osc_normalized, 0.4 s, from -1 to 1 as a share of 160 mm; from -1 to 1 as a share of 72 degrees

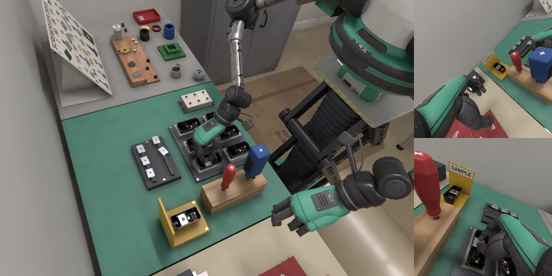R 489 -46 835, 2 28 -96, 99 -11 -1, 0, tips 15 35 124, 17 55 125, 6 44 67, -10 42 59, -22 41 54. L 439 248 998, -1 -3 -100, -97 26 0, 54, tips 15 -12 124, 23 -81 125, 6 -81 126, -10 -40 66, -21 -40 59. Base. Camera 775 337 1584, -35 -49 -80, -89 45 11

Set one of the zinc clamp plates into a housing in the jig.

[-0.005, -0.008, -0.005, 0.000, 0.000, 0.000, 1.00, 0.000, 0.000, 0.000, 0.000, 0.000, 0.000, 0.000, 0.000, 0.000, 0.000, 0.000, 0.000, 0.000, 0.000, 0.000, 0.000, 0.000, 0.000, 0.000, 0.000, 0.000, -0.12, 0.000, 0.000, 0.000, 0.000, 0.000, 0.000, 0.000, 0.000, 0.000, 0.000, 0.000, 0.000, 0.000, 0.000, 0.000, 0.000, 0.000, 0.000]
